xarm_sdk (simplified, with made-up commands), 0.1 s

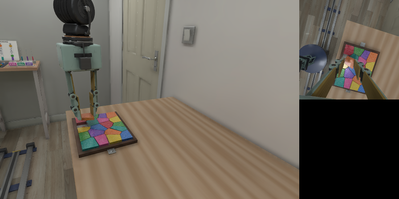R 537 311 75, 2 0 -100, 99 15 2, 41. Camera 470 -277 356, 47 81 -37, 88 -48 7
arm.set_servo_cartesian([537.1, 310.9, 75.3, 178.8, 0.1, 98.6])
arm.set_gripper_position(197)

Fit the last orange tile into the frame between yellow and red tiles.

arm.set_servo_cartesian([521.3, 310.7, 63.3, 179.8, 0.2, 104.6])
arm.set_gripper_position(186)
